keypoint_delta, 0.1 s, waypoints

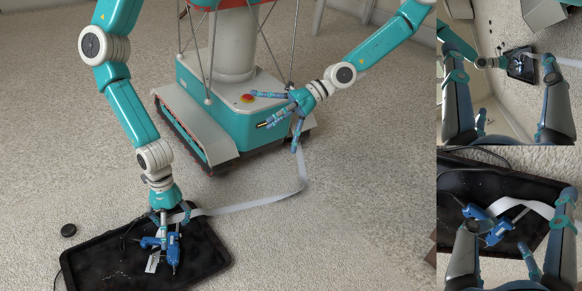R -104 743 573, 14 98 -14, 99 -15 -4, 51, tips 0 -33 124, 94 0 111, 0 31 123, -94 0 110. L 151 520 726, -81 52 -29, 16 66 73, 126, tips 0 73 124, 93 0 111, 0 -73 123, -93 0 111. Camera 803, 2 64 77, 100 -3 0

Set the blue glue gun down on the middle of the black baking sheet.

R504456534469490453515486451t500490499i502500498m500513500r497500497 L501500500499501499501501499t500499500i503500497m500501500r498500498
